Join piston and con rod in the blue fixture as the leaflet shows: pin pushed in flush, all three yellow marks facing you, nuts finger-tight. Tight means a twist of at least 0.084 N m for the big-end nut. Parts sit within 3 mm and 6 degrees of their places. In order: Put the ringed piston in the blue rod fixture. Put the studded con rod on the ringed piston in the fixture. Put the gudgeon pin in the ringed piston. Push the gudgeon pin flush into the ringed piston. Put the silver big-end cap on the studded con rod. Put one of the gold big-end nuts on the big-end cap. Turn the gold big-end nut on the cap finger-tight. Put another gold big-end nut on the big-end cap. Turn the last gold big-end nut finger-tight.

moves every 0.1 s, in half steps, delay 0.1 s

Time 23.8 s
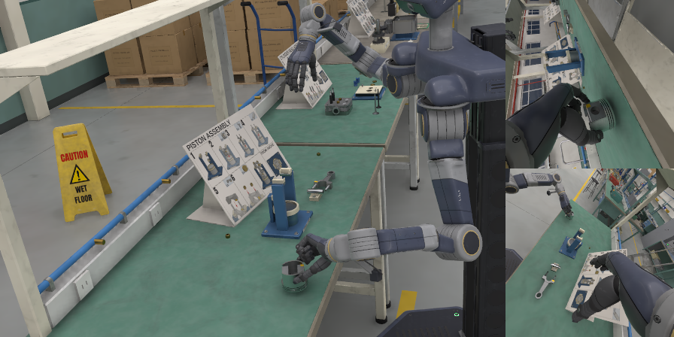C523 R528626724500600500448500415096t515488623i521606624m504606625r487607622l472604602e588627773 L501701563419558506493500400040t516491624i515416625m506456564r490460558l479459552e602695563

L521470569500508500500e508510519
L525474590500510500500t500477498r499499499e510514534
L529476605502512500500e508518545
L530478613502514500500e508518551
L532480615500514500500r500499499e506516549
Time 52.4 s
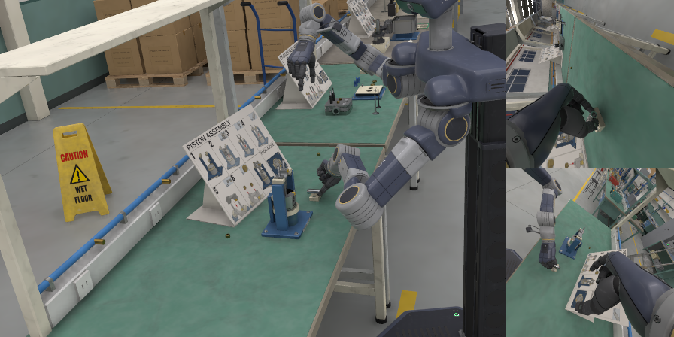C523 R527626724500600500448500415049t515503625i515590625m506544574r490540566l478539560e590625774 L529707683442579521465500406006t515469625i515439626m506456575r490460566l479461560e544667571

Lt501489497i502514496m500500497r500500497l500500497
Lt502486495i503516494l501500497
Lm500500497r500500497
Lt502486496m500500497r500500497l501499497
Li502515495m500500497
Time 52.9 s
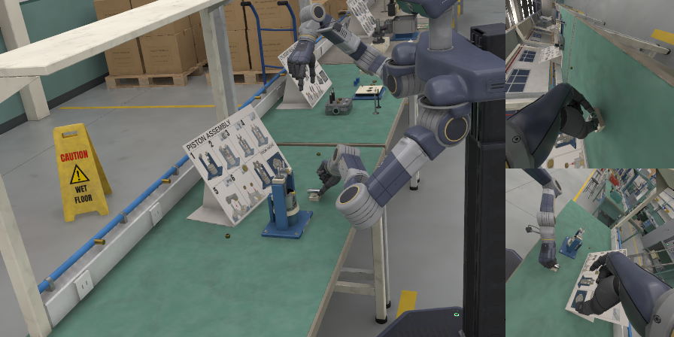C523 R527626724500600500448500415049t515503625i515590625m506544574r490540566l478539560e590625774 L529707683442579521465500406005t515469624i516441625m507456570r490460562l479460555e544667571

Lm500500497r500500497l500500498
Lm500500497r500500497l500500498
hold
L500496498m500500497r500499497l500499498
L500488498
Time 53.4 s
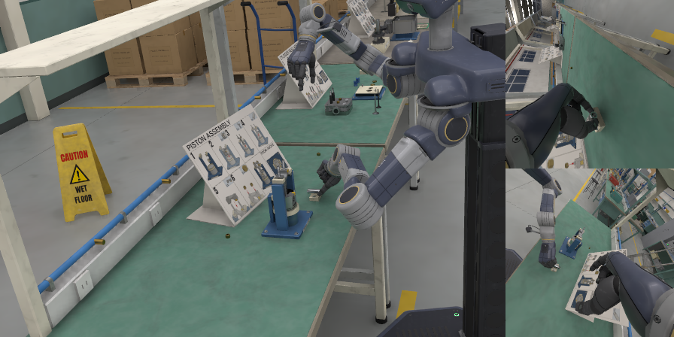C523 R527626724500600500448500415049t515503625i515590625m506544574r490540566l478539560e590625774 L529707683442579521465500406005t515469624i516441626m507456566r490460558l479460553e544667571

L503478490m500500497
L507470481m500499498r499499499l500499499
L511468459
L516466436
L515468413i502514495m500500499r500498499
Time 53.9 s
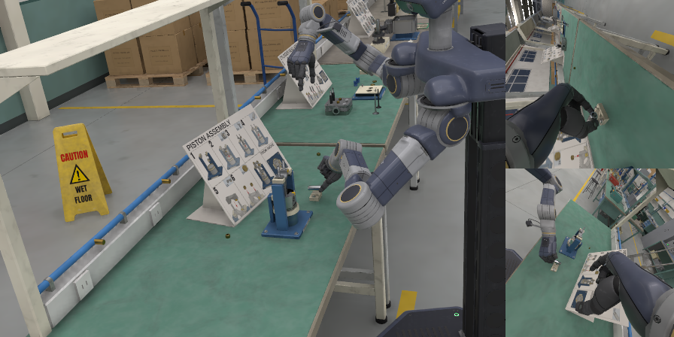C523 R527627724500600500448500415049t515503625i515590625m506544574r490540566l478539560e590625774 L531700674442579522465500406005t515469624i516442626m507455563r490458556l478459551e546663562

L511472397e543448399
L498476391
L480476393
L462478402
L450478417
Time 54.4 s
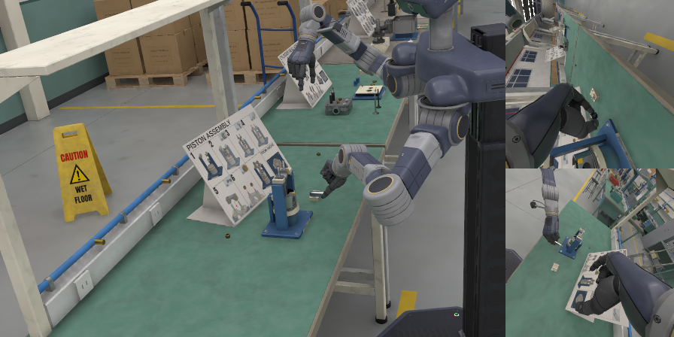C523 R528626724500600500448500415049t515503625i515590625m506544574r490540566l478539560e590625774 L528693647442579522465500406005t515469624i516442626m507455563r490457556l478459551e559642536

R502500500 L452480435
L465486455
L481492473
hold
hold
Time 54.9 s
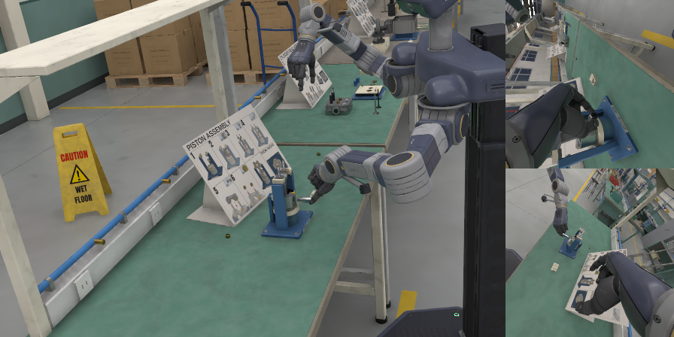C523 R527627724500600500448500415049t515503625i515590625m506544574r490540566l478539560e590626774 L519690636442579521465500406005t515469624i516442626m507455563r490457556l478459551e565631531

hold
Lt500485495
hold
hold
hold
L500500500500498502500
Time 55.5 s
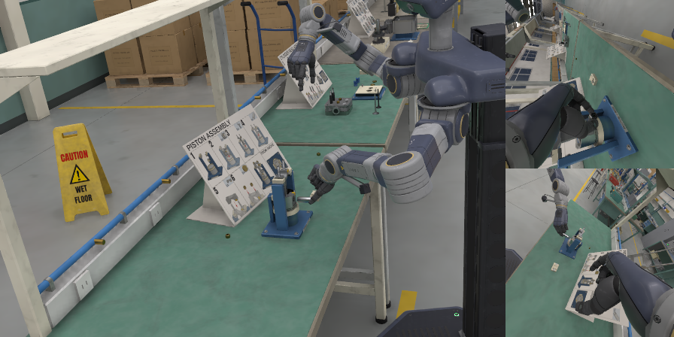C523 R527627724500600500448500415049t515503625i515590625m506544574r490540566l478539560e590625774 L519690636442579521466500406005t515469624i516442626m507455563r490457556l478459551e564631531

L498500502501496506500
L496500503503494508500
L493500505503492508500
L493500505503494506500e496508503
L493500505
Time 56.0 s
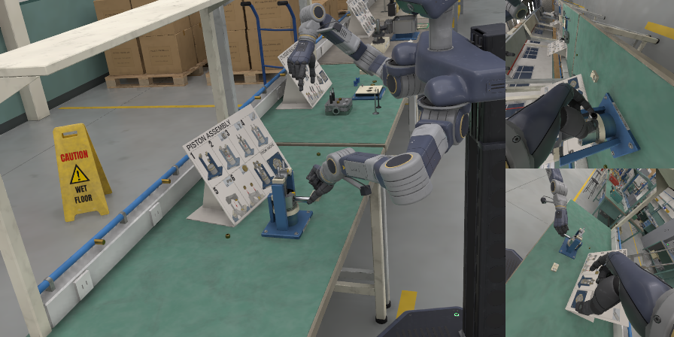C523 R527627724500600500448500415049t515503625i515590625m506544574r490540566l478539560e590626774 L518690637437575520470500405005t515469624i516442626m507455563r490457556l478459551e564633532

L491498505
L492498503500500502500
L492498503
L492500503
L492500503
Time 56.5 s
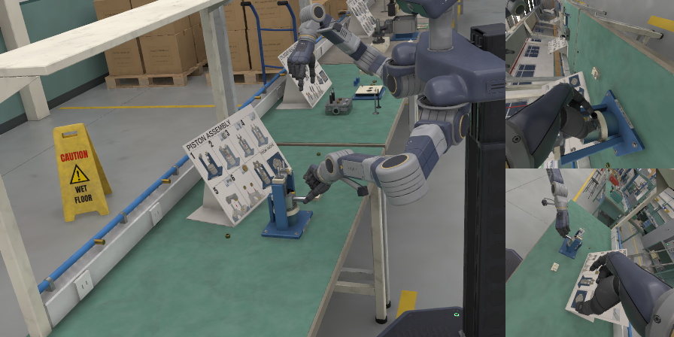C523 R527627724500600500448500415049t515503625i515590625m506544574r490540566l478539560e590625774 L514690639436574520471500404005t515469624i516442626m507455563r490457556l478459551e562633533

L492498503
L490498503
L492498503
L492498503
L492498503
